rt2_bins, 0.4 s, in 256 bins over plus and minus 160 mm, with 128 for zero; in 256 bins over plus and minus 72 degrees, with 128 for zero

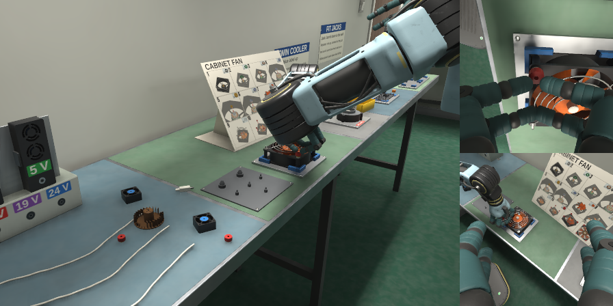R 432 -147 387, 50 63 -60, 82 -57 9, 112, tips 19 -66 131, 19 66 131, -19 66 131, -19 -66 131. L 459 108 54, 5 -12 -99, 94 35 1, 6, tips 19 11 109, 19 -11 109, -19 -5 108, -19 6 107. Base. Camera -211 831 462, 75 -53 -39, -58 -82 0

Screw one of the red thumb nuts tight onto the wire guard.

0 128 128 128 128 128 128 0 128 128 128 128 128 128 128 128 128 128 128 128 113 133 128 129 128 37 255 128 128 128 128 128 128 128 128 128 128 128 128 128 128 128
